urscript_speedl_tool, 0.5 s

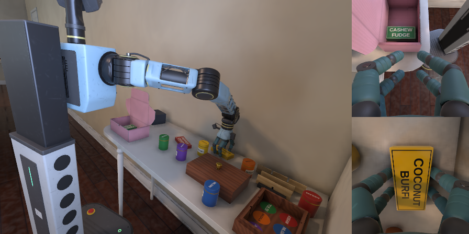R 290 440 803, -1 100 0, 81 0 59, 53, tips 19 -33 131, 19 36 131, -19 36 131, -19 -35 131. L -400 290 1072, 45 77 -46, -71 0 -70, 20, tips 19 18 131, 19 -18 131, -19 -18 131, -19 18 131. Base. Camera 1217, 3 32 95, 100 -10 0

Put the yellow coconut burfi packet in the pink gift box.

speedl(in_tool([0.000, 0.000, 0.000, 0.00, 0.00, 0.00]), a=5) # right
rq_move(177) # right
set_thumb([0.000, 0.017, -0.004]) # right
set_index([0.000, -0.028, -0.006]) # right
set_middle([0.000, -0.029, -0.006]) # right
set_ring([0.000, 0.029, -0.006]) # right
speedl(in_tool([0.000, 0.000, 0.000, 0.00, 0.00, 0.00]), a=5) # left
rq_move(209) # left
set_thumb([0.000, 0.000, 0.000]) # left
set_index([0.000, 0.000, 0.000]) # left
set_middle([0.000, 0.000, 0.000]) # left
set_ring([0.000, 0.000, 0.000]) # left
set_base([0.000, 0.000, 0.000])
